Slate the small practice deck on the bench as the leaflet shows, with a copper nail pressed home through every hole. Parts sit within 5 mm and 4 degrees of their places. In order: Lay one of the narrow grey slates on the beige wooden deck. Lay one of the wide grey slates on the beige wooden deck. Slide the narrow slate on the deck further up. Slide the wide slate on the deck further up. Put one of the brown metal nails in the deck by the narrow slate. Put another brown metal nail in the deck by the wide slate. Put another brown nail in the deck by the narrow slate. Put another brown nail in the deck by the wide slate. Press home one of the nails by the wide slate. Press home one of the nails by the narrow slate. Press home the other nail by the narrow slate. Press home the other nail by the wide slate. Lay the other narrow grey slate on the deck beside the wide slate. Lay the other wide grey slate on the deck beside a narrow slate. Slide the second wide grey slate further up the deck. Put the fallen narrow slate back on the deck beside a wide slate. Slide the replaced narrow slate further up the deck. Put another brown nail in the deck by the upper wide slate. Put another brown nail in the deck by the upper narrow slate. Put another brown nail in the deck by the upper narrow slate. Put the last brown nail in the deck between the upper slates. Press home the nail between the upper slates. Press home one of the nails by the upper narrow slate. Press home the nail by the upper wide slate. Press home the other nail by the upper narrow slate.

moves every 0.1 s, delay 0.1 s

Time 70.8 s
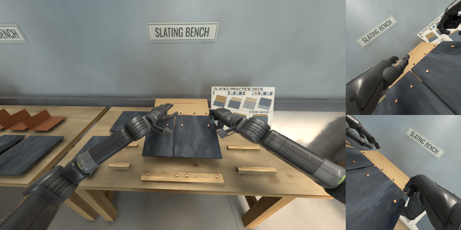C534 R551591369484583554475444579011t518529607i518565608m506543574r490540566l479539559e619580269 L491591371521583552469556423030t565403577i525362603m504355610r482368609l460391598e408594291 E503528

Lt498506505i494523518m499521512r501502502
Lt494523513i490555527m499569515r502543519l501516510
Lt482536514i493579519m501597482r505586501l510559513
Lt470544503i498567506m503577455r507587463l516578483
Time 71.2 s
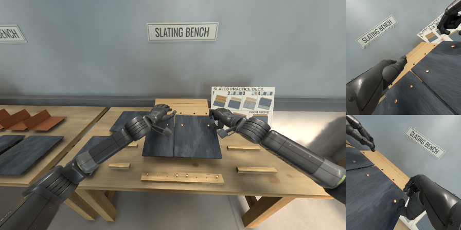C534 R551591369484583554475444579011t518529607i518565608m506543574r490540566l479539559e619580269 L491591371521583552469556423000t555412585i517397625m503400625r484386618l461390596e408594291 E503528

Lt470536494i501538497m502535453r506554446l514559462
Lt481521493i501514497l510523463
Lt490511498i500506498
Lt496502498i500503499l501500494
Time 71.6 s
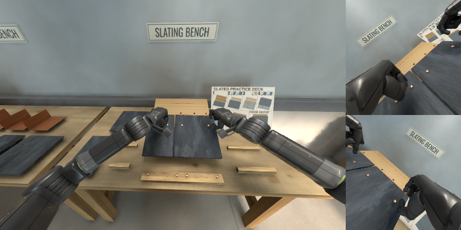C534 R551591369484583554475444579011t518529607i518565608m506543574r490540566l479539559e619580269 L491591371521583552469556423000t525453582i517449626m506456575r490460568l477461564e408594291 E503528

Rt503502501i499502501m500500501 Lt497502499i500502499r500500499l500500496
Rt524514502i498519509m500500514r500499505l500500501 Li500502500
Rt542531495i500549507m498529546r499507532l499500516 Lt499502499i500501500
Rt544548482i504565493m498582544r494547553l493521540
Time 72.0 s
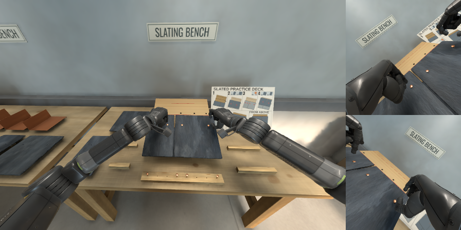C534 R551591369484583554475444579009t532536609i516577615m506542583r490539570l479539560e619580269 L491591371521583552469556423000t521455581i517452625m506456574r490460566l478461560e408594291 E503528

Rt523555470i509555481m499602515r493592534l483562537
Rt497548468i508526485m501577486r494592502l481578511
Rt487529480i506509492m501532482r497555482l485558489
Rt490511493i502499502m500507494l496521490
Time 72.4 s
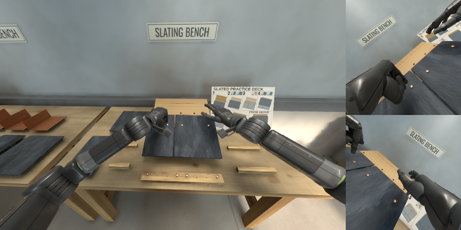C534 R551591369484583554475444579030t564597577i524639601m504645611r483631610l461606598e619580269 L491591371521583552469556423000t521456580i517453624m506456574r490460566l478461560e408594291 E503528

Rt498494505i495478518m499481511r500496503l499503498
Rt496478512i491445528m499433515r502456517l502485509
Rt485464513i492420521m501404483r506413498l511444508
Rt472456503i498431506m503422457r507414460l518426479
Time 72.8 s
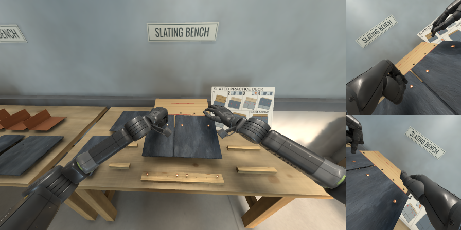C534 R551591369484583554475444579000t554589585i518604624m503602625r484611619l460607598e619580269 L491591371521583552469556423000t521456580i517453624m506456574r490460566l478461560e408594291 E503528

Rt472463495i501460497m502463457r505449446l515443462
Rm501492480l510479462
Ri500496499m500498493
Rt494497497m500500495r500500497l501500493
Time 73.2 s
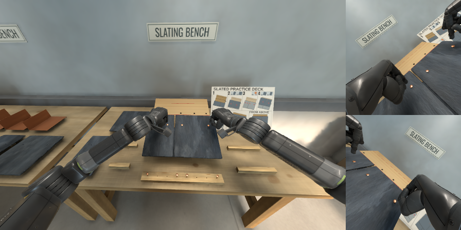C534 R551591369484583554475444579000t525546583i517550625m506543578r490540567l478539562e619580269 L491591371521583552469556423000t521456580i517453624m506456574r490460566l478461560e408594291 E503528

R499503501500501500500t497499498 L500502502
R498510504t497499499 L500509506
R498515507t498499499 L500515509
R498515507 L500515509
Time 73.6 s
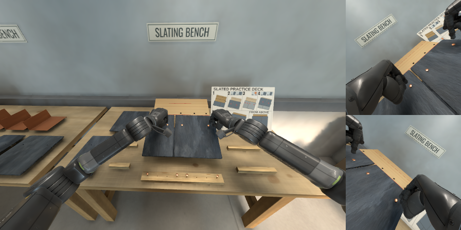C534 R550595371484583554475444579000t521544581i517548625m506544575r490540566l478538560e618583270 L491595374521583552469556423000t521456580i517453624m506456574r490460566l478461560e409595291 E503528

R499512506 L500512507501499499500
R500508504 L500508504
R501506503501500501500 L499506502
R501506503 L499506501
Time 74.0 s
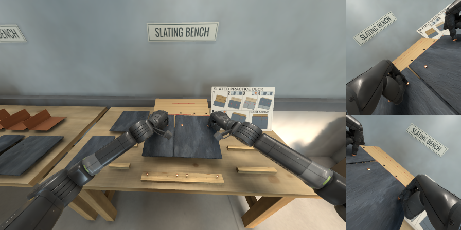C534 R550599374483582555476443578000t521544580i517548625m506544575r490540566l478538560e616585270 L491599377521582553470557423000t521456580i517453624m506456574r490460566l478461560e410597290 E503528

R501508503 L500506502
R501507503 L500508502
R501510503 L499511503499500501500
R501513504 L499513504i500499500
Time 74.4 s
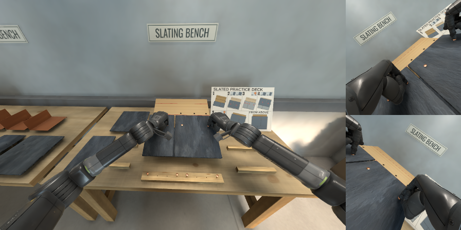C534 R550600375483582555476442578000t521544580i518547624m506544575r490540566l478538560e616586271 L491600378521582554470558424000t521456580i517452625m506456574r490460566l478461560e411598291 E503528

R501514504i499501500 L499513504
hold
L500513505i500499501
Ri499502501
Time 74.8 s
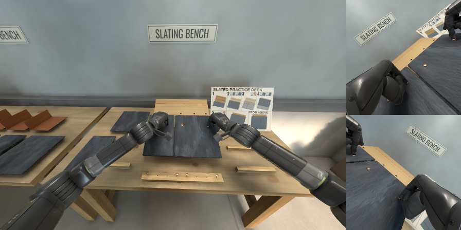C534 R550600376482581556476441577000t521544580i517548624m506544575r490540566l478538560e616587272 L491600379521581554470558425000t521456580i517452624m506456574r490460566l478461560e411599292 E503528

Ri499500500 Li500499500
Ri499502501 Li500501500
Ri500501500 Li500499501
Ri500501500
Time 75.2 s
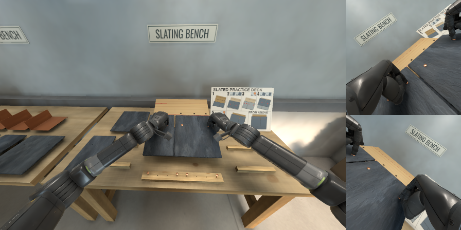C534 R551600376482581556476441577000t521544580i517548625m506544575r490540566l478538560e616587272 L491600379522581554470559425000t521456580i517451625m506456574r490460566l478461560e411599292 E503528

R501508503 L499510503i500501500
R501502501i499503501 L499505502
R500494498i499504501 L499499500
R500486496i500499500 L499495498
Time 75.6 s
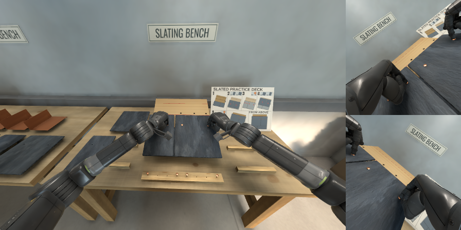C534 R550599374483582555476443578000t521544580i517550625m506544575r490540566l478538560e616585271 L491600377521582553470557424000t521456580i517452625m506456574r490460566l478461560e411598291 E503528

R489482495i500497499e499491506 L498488496
R473483494i500498500 L497481493
R458488495i500498500 L487482493e487488499
R451494498 L474489496
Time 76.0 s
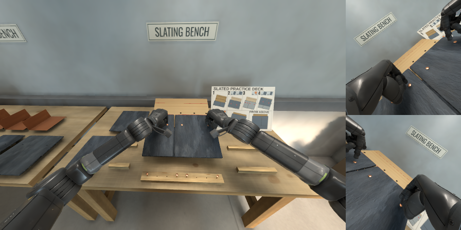C534 R541593373483582555476443578000t521544580i517549625m506544575r490540566l478538560e612584275 L489594375520582553470557423000t521456580i517452624m506456574r490460566l478461560e408595291 E503528

R448498500i500499500 L466495498
R447499501 L465498499
R453499501e466505522 L472501500
R462501501 L481505502
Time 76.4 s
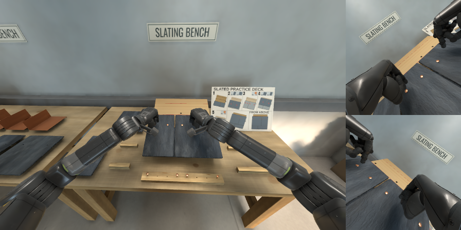C534 R520593373483582554476443579000t521544580i517548624m506544575r490540566l478538560e598589285 L476594375521582553470557423000t521456580i517452624m506456574r490460566l478461560e398592285 E503528

R476507502500500500500 L489509503
R491515504 L496512503
R499514504 L501511503
R501510503 L502508502
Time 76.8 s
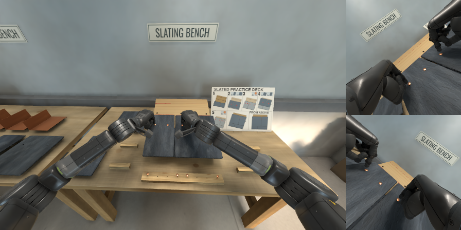C534 R513598375484582554476443579000t521544580i517548625m506544575r490540566l478538560e592591287 L473598377521582553470557423000t521456580i517452624m506456574r490460566l478461560e397593283 E503528

R501506502 L501506502
R501506501 L501505501
R500506501 L501506501
R500508502 L500509502
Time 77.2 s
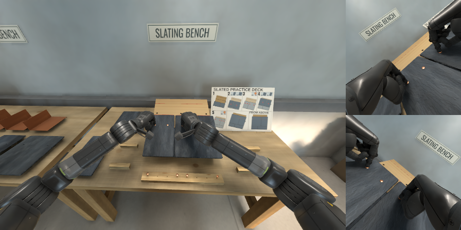C534 R513600376483582555476443578000t521544580i517548625m506544575r490540566l478538560e592592287 L473600378521582553470557424000t521456580i517452624m506456574r490460566l478461560e397594284 E503528

R501511503i500499500 L500511503
R501513504 L500514504
R501513504 L501514504
R501513504
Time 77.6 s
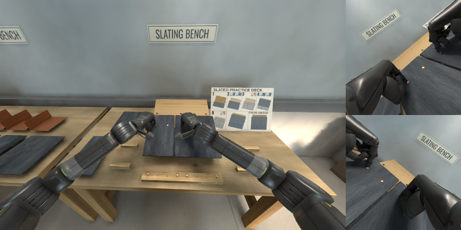C534 R513601378483581556476442578000t521544580i517548625m506544575r490540566l478538560e591594288 L473601379521581554470558425000t521456580i517452625m506456574r490460566l478461560e398595285 E503528

hold
hold
R501506502 L501511504
R501499499 L500508503
R500490497 L500505501
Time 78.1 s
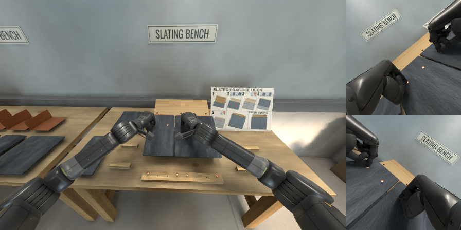C534 R513600377483582555476443578000t521544580i517549625m506544575r490540566l478538560e591593288 L473600379521581554470558424000t521456580i517452624m506456574r490460566l478461560e398595285 E503528

R502482493 L500503500
R512477487499498499500e518483498 L500500499
R524479482498495498500 L500498498
R537484478497493498500 L500495497
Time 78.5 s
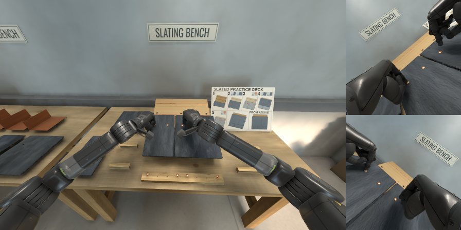C534 R517594372483583553474444579000t521544580i517547624m506544575r490540566l478538560e595590287 L473600378521582553470557424000t521456580i517452624m506456574r490460566l478461560e398595283 E503528

R545491475496491498500 L501492496i500501500
R548494475495491498500 L501490496
R548494475495491498500 L500489496i500499500
R548495475496491497500 L499488495i500499500
